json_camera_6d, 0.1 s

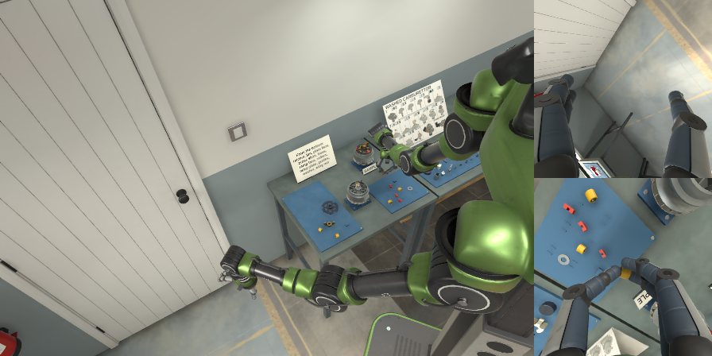R 609 -36 1669, 4 77 64, -95 -16 26, 4, tips 0 -11 145, 12 6 145, -12 14 146. L -114 423 1261, -29 51 81, 86 52 -1, 126, tips 0 75 145, 12 -74 147, -12 -74 147. Base. Camera 2184, -15 -69 -71
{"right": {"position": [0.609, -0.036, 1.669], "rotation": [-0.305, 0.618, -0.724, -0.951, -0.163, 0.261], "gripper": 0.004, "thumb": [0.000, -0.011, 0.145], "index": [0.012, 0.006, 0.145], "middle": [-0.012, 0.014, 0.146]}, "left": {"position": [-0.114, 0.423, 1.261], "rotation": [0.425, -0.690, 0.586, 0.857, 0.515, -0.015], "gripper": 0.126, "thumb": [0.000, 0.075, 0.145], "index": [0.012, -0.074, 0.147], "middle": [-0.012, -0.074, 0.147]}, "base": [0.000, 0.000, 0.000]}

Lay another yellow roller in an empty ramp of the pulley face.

{"right": {"position": [0.557, -0.038, 1.657], "rotation": [-0.608, 0.514, -0.605, -0.791, -0.458, 0.406], "gripper": 0.000, "thumb": [0.000, -0.009, 0.143], "index": [0.012, 0.007, 0.145], "middle": [-0.012, 0.009, 0.144]}, "left": {"position": [-0.114, 0.424, 1.260], "rotation": [0.425, -0.690, 0.585, 0.856, 0.516, -0.013], "gripper": 0.126, "thumb": [0.000, 0.075, 0.145], "index": [0.012, -0.074, 0.147], "middle": [-0.012, -0.074, 0.147]}, "base": [0.000, 0.000, 0.000]}
